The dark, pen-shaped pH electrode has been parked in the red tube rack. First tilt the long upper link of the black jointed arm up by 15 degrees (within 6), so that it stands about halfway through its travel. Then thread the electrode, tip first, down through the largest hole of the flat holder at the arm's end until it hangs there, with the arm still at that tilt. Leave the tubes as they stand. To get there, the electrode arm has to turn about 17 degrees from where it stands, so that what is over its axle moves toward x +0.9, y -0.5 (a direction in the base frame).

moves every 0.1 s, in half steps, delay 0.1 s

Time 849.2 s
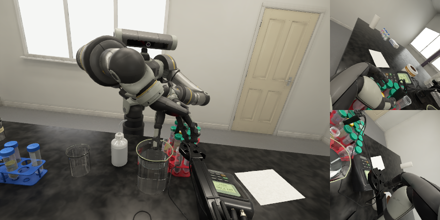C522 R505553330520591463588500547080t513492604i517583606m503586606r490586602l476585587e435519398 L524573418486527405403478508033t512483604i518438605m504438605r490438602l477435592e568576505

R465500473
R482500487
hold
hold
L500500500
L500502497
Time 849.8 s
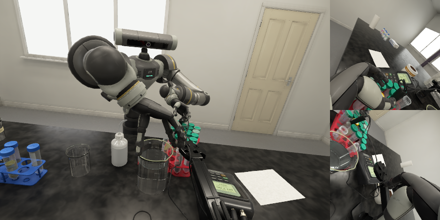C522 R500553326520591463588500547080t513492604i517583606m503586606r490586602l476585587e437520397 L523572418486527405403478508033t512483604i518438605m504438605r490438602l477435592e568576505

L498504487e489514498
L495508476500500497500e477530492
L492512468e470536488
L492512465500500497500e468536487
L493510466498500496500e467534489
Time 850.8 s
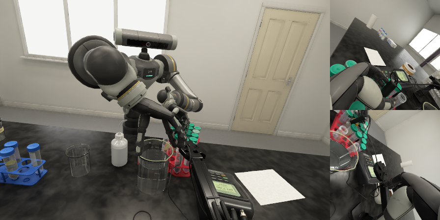C522 R500553326520591462588500547080t513492604i517583606m503586606r490586602l476585587e437520397 L521576407486527405402481509033t512483604i518438605m504438605r490438602l477435592e557587501

Lt500495500i500504500m500504500r500505500l499505500
hold
Lt500496500i500504500m500504500r500505500l500505500
Lt500496500i500504500m500504500r500505500l500505500
Li500504500m500504500r500505500l500505500
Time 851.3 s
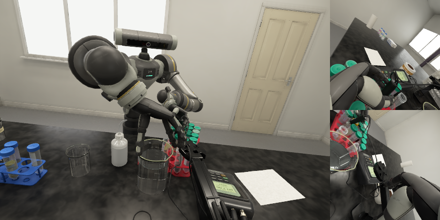C522 R500553326520591463588500547080t513492604i517583606m503586606r490586602l476585587e437520397 L521576407486527405402481509022t513477604i518443605m504443605r490444602l477442592e557587501

Lt500496500i500504500m500504500r500505500l500505500
Lt500496500i500504500m500504500r500505500l500505500
Lt500496500i500504500m500504500r500505500l500505500
Lt500501500i500505500m499500500r500505500l500505500
Lt500495499i500501500m500500499r500501500l500502500
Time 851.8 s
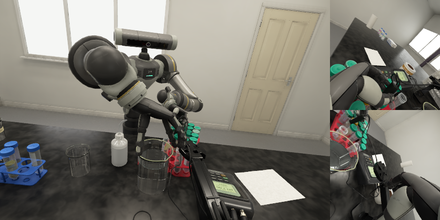C522 R500553326520591463588500547080t513492604i517583606m503586606r490586602l476585587e437520397 L521576407486527405402481509015t512475605i518448606m503447605r490452602l477450592e557587501

Lt501488496i500504498m500502499r500502499
Lt502481493i500506497m500504498r500501499
Lt502482494i500509497r500503499
L500498500i499510497m500505499l500501500
L501486499t502485495
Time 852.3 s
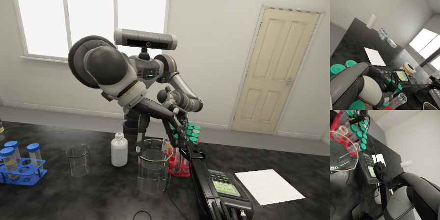C522 R500553326520591463588500547080t513492604i517583606m503586606r490586602l476585587e437520397 L521576408486527405402481509012t513471604i518447605m503448605r489452602l477450592e557587501

L503470497i499511496
L503454497t501485495m501504498
L506440497e506470479
L507426495e509460473
L505416494e504456469
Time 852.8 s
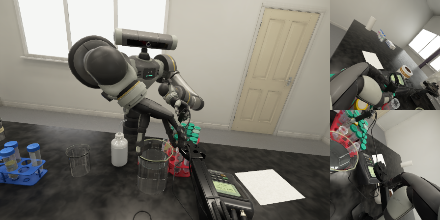C522 R500553326520591462588500547080t513492604i517583606m503586606r490586602l476585587e437520397 L523562407486527405402481509012t513472604i517447605m504449605r489453602l477451592e559580497

L505414494e503454467
L507412493e502450469
L505410483498504496500e500446467
L502406472494506492500e499442466
L500406462493508490500e496440466
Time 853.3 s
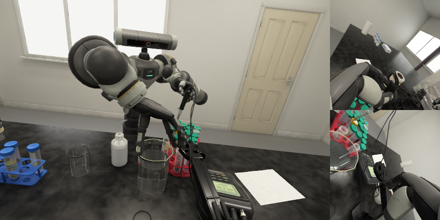C522 R500553326520591463588500547080t513492604i517583606m503586606r490586602l476585587e437520397 L524538403485526405402484511012t513472604i517447605m504449604r489453602l477451592e559566488

L497408456493508490500e493438469
L495414446493510490500
L496426436492508488500
L496452422494508489500
L494476410494506492500e475456474
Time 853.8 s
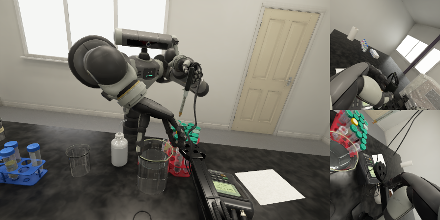C522 R500553326520591462588500547080t513492604i517583606m503586606r490586602l476585587e437520397 L523518387480522405402495520012t513472604i517447605m504449604r489453602l477451592e554552479

L493496404494506495500e482440478
L495504405494506495500e481428480
L495508405497504494500e471430478
L495508405497504494500e455432475
L495510411496504496500e444442472
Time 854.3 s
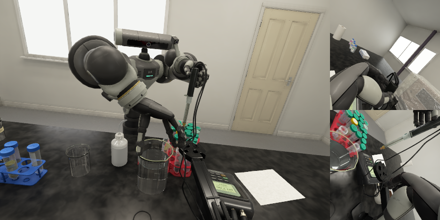C522 R500553326520591462589500547080t513492604i517583606m503586606r490586602l476585587e437520397 L521518361476520405403501524012t513472604i517447605m504449604r489453602l477451592e546534472

L497508421496504496500e437456471
L498506441e444478475
L498504460499502499500e457494482
L501504479
L500502494499500499500
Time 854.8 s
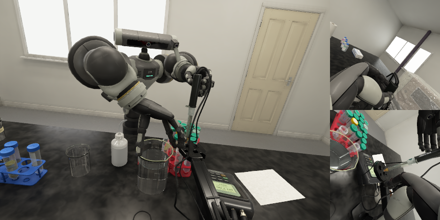C522 R500553326520591463588500547080t513492604i517583606m503586606r490586602l476585587e437520397 L520519346474518405404503527012t513472604i517447605m504449604r489453602l477451592e533528467

hold
hold
hold
hold
L501500501504500498500
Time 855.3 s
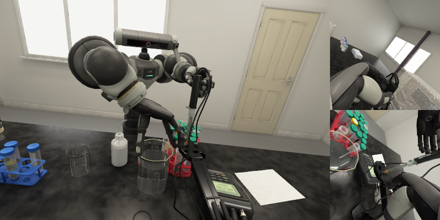C522 R500553326520591463588500547080t513492604i517583606m503586606r490586602l476585587e437520397 L520519347474518405404504527012t513472604i517447605m504449604r489453602l477451592e533529467

L504500498510500498500
L503500497513500498500
L503502497513500498500e489480498
L503502497511500500500
L504500498510500498500e490480499
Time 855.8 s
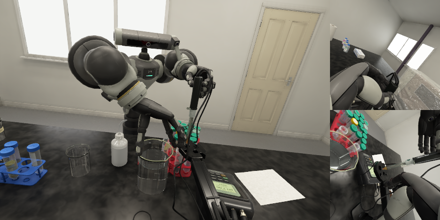C522 R500553326520591463588500547080t513492604i517583606m503586606r490586602l476585587e437520397 L521520346475528407404503527012t513472604i517447605m504449604r489453602l477451592e531525467

L500500500
hold
hold
hold
L500502500
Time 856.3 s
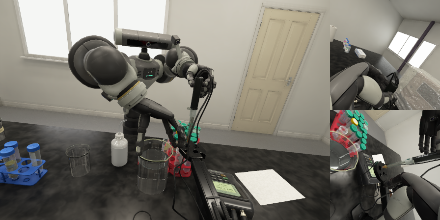C522 R500553326520591463588500547080t513492604i517583606m503586606r490586602l476585587e437520397 L521520346475530408404503527012t513472604i517447605m504449604r489453602l477451592e530524467

L500506500
L500514500
L500520500
L500522500
L500520500
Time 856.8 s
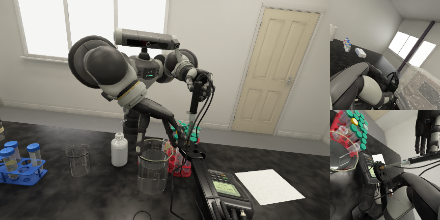C522 R500553326520591463588500547080t513492604i517583606m503586606r490586602l476585587e437520397 L521524346475530408404503527012t513472604i517447605m504449604r489453602l477451592e531526467

L500512500
Lt500485495r500501500
L500500500
hold
hold
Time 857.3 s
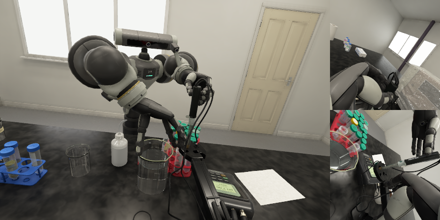C522 R500553326520591463588500547080t513492604i517583606m503586606r490586602l476585587e437520397 L521525346475530408404503527012t512472604i517447605m504449604r489453602l477451592e531527467

L499500501
L497500503
hold
L500502500
L500502500
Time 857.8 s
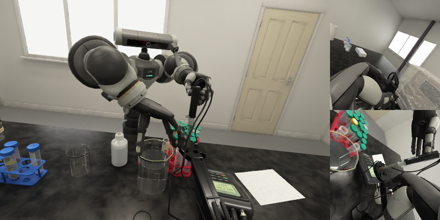C522 R500553326520591463588500547080t513492604i517583606m503586606r490586602l476585587e437520397 L520526346475530408404503527012t512472604i517447605m504449604r489453602l477451592e532527467

hold
hold
L500500503
L499500504
hold
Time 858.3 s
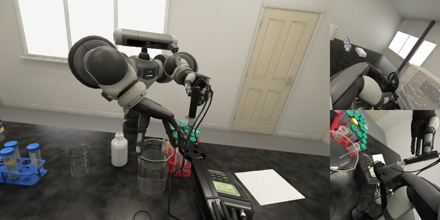C522 R500553326520591463588500547080t513492604i517583606m503586606r490586602l476585587e437520397 L520526347475530408404503527012t512472604i517448605m504449604r489453602l477451592e532527467

hold
hold
L500502500
hold
L500506500
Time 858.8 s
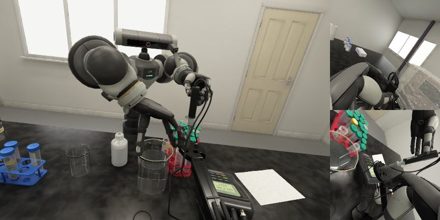C522 R500553326520591463588500547080t513492604i517583606m503586606r490586602l476585587e437520397 L520526347475530408404503527012t512472604i517448605m504449604r489453602l477451592e533527467

L500510500
hold
hold
hold
L499496499
